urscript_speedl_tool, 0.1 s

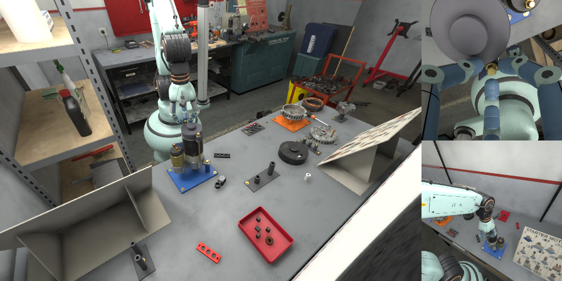R -103 401 602, 0 100 0, -93 0 36, 21, tips 0 -20 146, 15 8 147, -15 9 147. Base. Camera 658, -1 65 76, 100 1 0

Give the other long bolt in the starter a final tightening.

speedl(in_tool([0.005, 0.002, -0.010, 0.00, 0.00, 0.00]), a=5)
rq_move(215)
set_thumb([0.000, 0.025, -0.004])
set_index([0.000, 0.000, 0.000])
set_middle([0.000, 0.000, 0.000])
set_base([0.000, 0.000, 0.00])
